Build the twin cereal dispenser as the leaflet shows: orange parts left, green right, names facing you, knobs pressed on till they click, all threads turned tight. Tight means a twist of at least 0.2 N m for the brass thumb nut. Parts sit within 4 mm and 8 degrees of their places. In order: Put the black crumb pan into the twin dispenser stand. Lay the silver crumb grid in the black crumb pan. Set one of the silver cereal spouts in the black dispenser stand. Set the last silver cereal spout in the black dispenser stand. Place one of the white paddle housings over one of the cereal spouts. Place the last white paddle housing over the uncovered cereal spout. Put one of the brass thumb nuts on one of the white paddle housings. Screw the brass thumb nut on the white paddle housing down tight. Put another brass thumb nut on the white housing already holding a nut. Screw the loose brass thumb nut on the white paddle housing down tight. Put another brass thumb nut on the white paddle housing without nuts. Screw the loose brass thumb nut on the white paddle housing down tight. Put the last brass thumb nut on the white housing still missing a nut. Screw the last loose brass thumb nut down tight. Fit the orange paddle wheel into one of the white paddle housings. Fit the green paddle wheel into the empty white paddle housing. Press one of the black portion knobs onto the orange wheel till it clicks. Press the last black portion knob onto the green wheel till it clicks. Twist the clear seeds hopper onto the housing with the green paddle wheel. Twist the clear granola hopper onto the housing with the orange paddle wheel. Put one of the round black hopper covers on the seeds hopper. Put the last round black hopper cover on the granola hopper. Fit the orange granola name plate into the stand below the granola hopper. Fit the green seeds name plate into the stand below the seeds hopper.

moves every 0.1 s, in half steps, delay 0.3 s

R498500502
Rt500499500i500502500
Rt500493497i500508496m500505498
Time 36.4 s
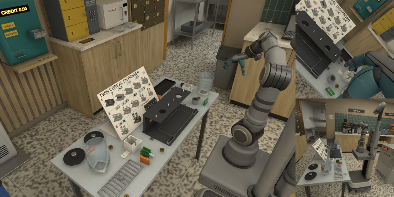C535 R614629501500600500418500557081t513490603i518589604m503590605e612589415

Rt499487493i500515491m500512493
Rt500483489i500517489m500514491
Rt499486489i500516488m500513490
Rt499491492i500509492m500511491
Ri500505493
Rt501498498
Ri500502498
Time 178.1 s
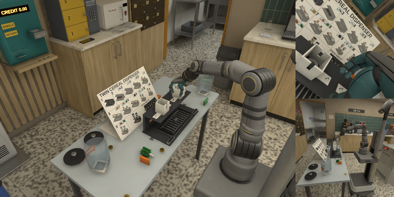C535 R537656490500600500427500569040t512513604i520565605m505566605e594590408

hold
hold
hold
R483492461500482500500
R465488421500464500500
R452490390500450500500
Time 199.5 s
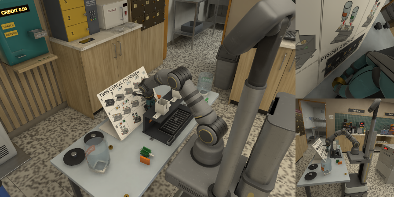C535 R502704515496596471545527585002t513529604i513550605m506538553e533610451

R458446451498494502500
R446466428496490504500
R440484413494488504500e503480468
R435496403494488504500e499484470
R435500401494488504500
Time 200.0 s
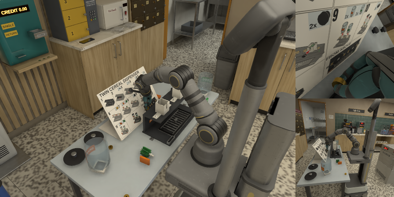C535 R495694508496595471542528586002t513529604i513550605m506538553e534606445

R435500401496488504500
R437500403496486504500
R439502403494486504500
R443506402495486506500
R460520405495486506500
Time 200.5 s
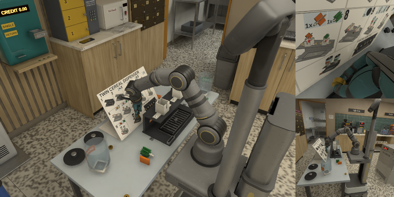C535 R480694485496594467532532589002t513529604i513550605m506538553e533603438

R480536409495484506500
R503550419495484506500
R518558428495484506500
R528560433495486506500t502508498i501492498
R529558439494486504500t502507498i501493498
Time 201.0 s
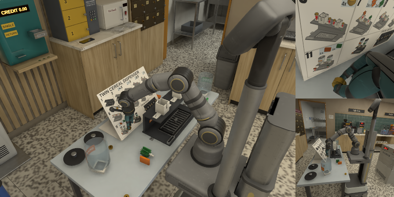C535 R472700464495593463519537591002t513529604i513550605m506538553e532602432

R520540458496490504500t502509497i502491497
Rt501510497i502489496
Rt500506498i501493498
hold
hold
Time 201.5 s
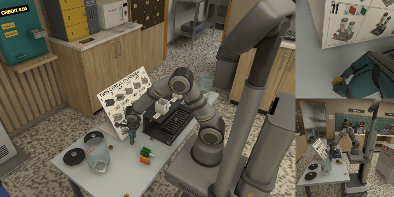C535 R477710452495592460509540591002t514530604i514550605m506538552e532601430

hold
R500508502
R500518502
R500524502
R500524502t500505499i501495498
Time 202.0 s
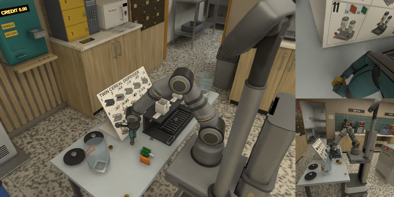C535 R477710452495591460509540591002t514529604i513550605m506538552e532601430

Rt500502500i500498500
R502508500t500499500i500501500
Rt500499500i500501500
Rt500498500i500502500
Rt500498500i500503500
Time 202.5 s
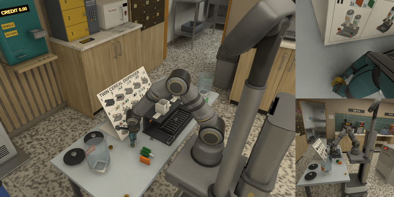C535 R477715452495591460510540591003t514529604i513551606m506538552e529603430

hold
hold
R500498502t500499499i499504500
R500496502504500498500t500497500i499507500m500499504
R500496504510500497500m500499505
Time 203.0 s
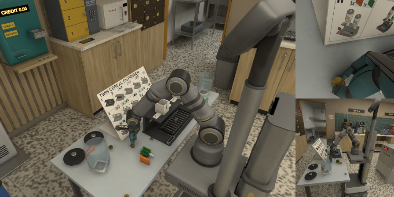C535 R477715452495591460509540591006t514526604i513552605m506538552e529603430

R501496506516500499500t499494500i499509500m500499505
R501496508518500498500t499495500m500500505
R501496512516500499500t499494500i500509500m500500505
R501498514516500499500i500505500
R502498518516500499500t500495500i501502500
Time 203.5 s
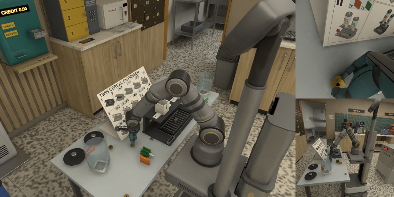C535 R477714453497594467510533594016t513521604i512561605m506536558e528603427

R502498518518500498500i500499500
R502496518516500499500
R501496514514500499500
R503496514512500499500
R501494508512500499500
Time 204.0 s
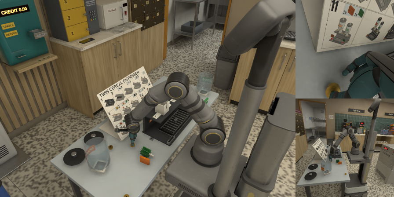C535 R477714457498598479510521597024t513515604i512565605m506537562e527603423

R500478498514500499500
R499460484518500498500
R498446476520500498500
R498448474522500498500
R498464482
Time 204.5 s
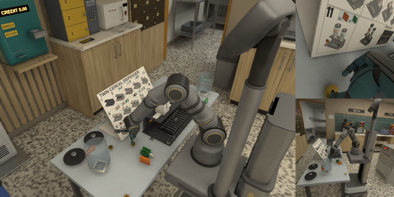C535 R477710458499599490510510599024t513515604i512565605m506537562e527602420

hold
R500496500
hold
hold
Rt500499501i501501501m500500501
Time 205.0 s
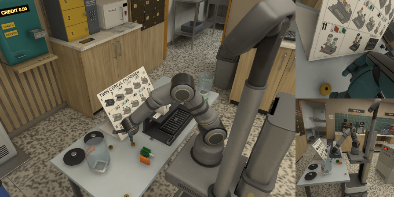C535 R477703454499600500510500599024t513515604i512565605m506537562e531600416

Rt500494501i502507502m499501510
Rt500485501i504513501m499508527
Rt500479499i505519499m499532539
Rt500481498i505517498m501550532
Ri504511498m501539516
Rm501524502
Rm500511499
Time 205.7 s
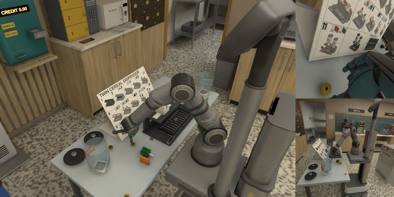C535 R477703454500600500510500599057t513498605i517582606m504553598e531600416

hold
Rt500502501i500497501m500496500
Rt500508501i500492501m500489500
R498498502t500511501i500488501m500488500
Rt500511501i500490500m500488500
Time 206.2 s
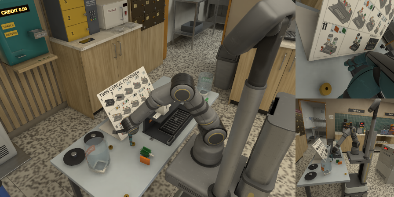C535 R477703454500600500510500599081t513490603i520589604m505589605e531600416

Rt500509500m500488500
Rt500506499i500494499m500490500
Rt500503498i500491499m500495500
Rt500507500m500497500
Rt500504500
